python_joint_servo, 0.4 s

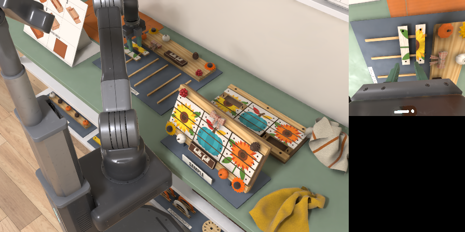R joints -59 65 50 -1 66 143, 463 544 81, 0 -2 -100, 99 11 0, 40. Torso joints 494. Base. Camera -300 -776 1229, 40 55 -73, 79 -61 -2
arm.servo_j([-1.033, 1.133, 0.875, -0.012, 1.143, 2.496])
arm.gripper.move(0.040)
torso.move(0.494)
base.move(0.000, 0.000, 0.000)

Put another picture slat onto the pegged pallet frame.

arm.servo_j([-1.065, 1.202, 0.776, -0.005, 1.168, 2.532])
